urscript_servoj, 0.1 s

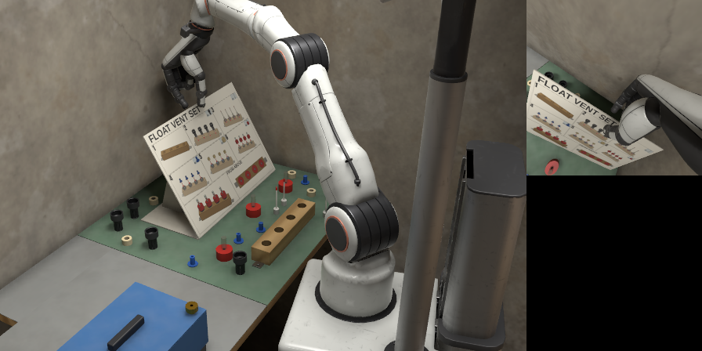R joints 44 35 55 -13 85 -57, 587 -444 281, -26 6 -96, 94 -23 -26, 19, tips 21 38 177, 22 95 178, 9 62 106, -14 57 94, -30 55 84. Torso joints 568. Base. Camera -35 1051 959, 24 -84 -49, -96 -27 -1
servoj([0.7714, 0.6044, 0.9598, -0.2312, 1.4844, -0.9914])
rq_move(220)
set_thumb([0.021, 0.038, 0.177])
set_index([0.022, 0.095, 0.178])
set_middle([0.009, 0.062, 0.106])
set_ring([-0.014, 0.057, 0.094])
set_little([-0.030, 0.055, 0.084])
set_torso([0.568])
set_base([0.000, 0.000, 0.0000])

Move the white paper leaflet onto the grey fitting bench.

servoj([0.7746, 0.5812, 1.0336, -0.2030, 1.4202, -0.9814])
rq_move(219)
set_index([0.021, 0.095, 0.178])
set_ring([-0.014, 0.057, 0.093])
